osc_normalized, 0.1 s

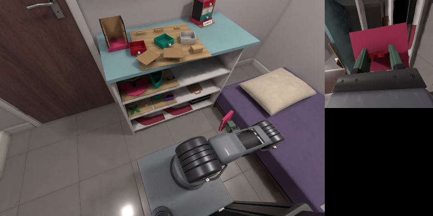R 229 -450 464, 97 -22 -14, -16 -9 -98, 46. Base. Camera 6 140 1319, 51 -20 -83, -37 -93 0

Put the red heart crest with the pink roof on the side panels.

[0.000, 0.002, 0.038, 0.000, 0.000, 0.000, 0.23, 0.000, 0.000, 0.000]
